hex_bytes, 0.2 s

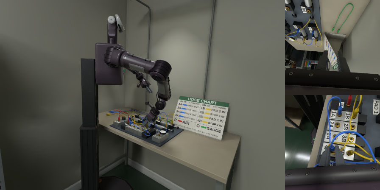R 27 398 1036, -53 81 24, 41 0 91, 12. L 94 212 1491, 57 71 -41, 59 -1 80, 24. Base. Camera 1339, 1 16 99, 100 -4 0

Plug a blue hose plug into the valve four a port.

7E380882E800800800FEC800800800800800800C8F800800800
